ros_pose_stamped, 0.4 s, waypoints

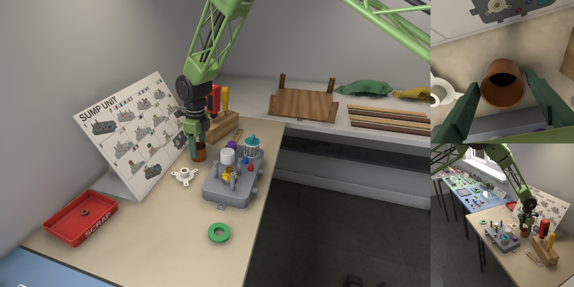R 945 -49 36, 0 0 -100, 37 -93 0, 71. Camera 387 480 546, 56 -63 -53, -75 -66 -2
pose: {position: {x: 0.9451, y: -0.0493, z: 0.0355}, orientation: {x: 0.982, y: 0.188, z: -0.001, w: 0.001}}
gripper: {position: 0.0707}

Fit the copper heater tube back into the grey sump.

pose: {position: {x: 0.9450, y: -0.0495, z: 0.0356}, orientation: {x: 0.982, y: 0.188, z: -0.001, w: 0.001}}
gripper: {position: 0.0467}
